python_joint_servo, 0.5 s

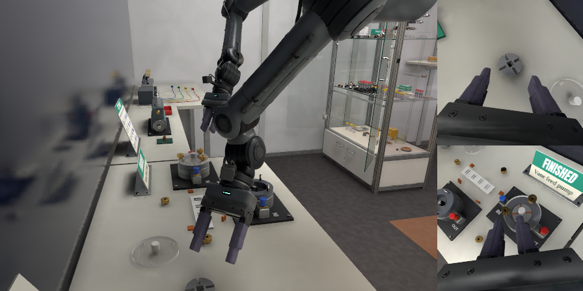R joints 7 80 -68 125 7 -22 -126, 329 -262 1006, 55 38 -74, 57 -82 0, 23. L joints 70 12 -130 74 -56 -50 18, 532 212 912, 56 41 -72, 59 -81 0, 66. Torso joints 638. Base. Camera 742 681 1299, -41 -85 -33, -90 43 -1
right.servo_j([0.115, 1.390, -1.185, 2.189, 0.114, -0.378, -2.207])
right.gripper.move(0.023)
left.servo_j([1.224, 0.204, -2.265, 1.283, -0.978, -0.873, 0.319])
left.gripper.move(0.066)
torso.move(0.638)
base.move(0.000, 0.000, 0.000)

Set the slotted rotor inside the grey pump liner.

right.servo_j([0.115, 1.388, -1.185, 2.187, 0.114, -0.378, -2.208])
left.servo_j([1.204, 0.256, -2.291, 1.236, -0.768, -0.939, 0.090])
